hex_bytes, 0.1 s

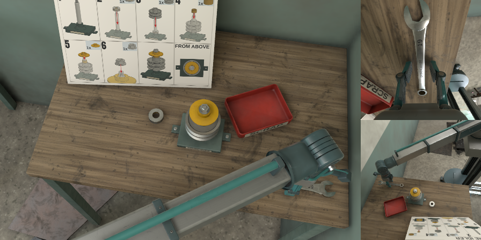R 288 988 285, 0 100 0, -18 0 -98, 42. Base. Camera 1008, 0 91 42, 100 0 0

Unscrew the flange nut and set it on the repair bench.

7CA7EF79580080088E8F0800800800
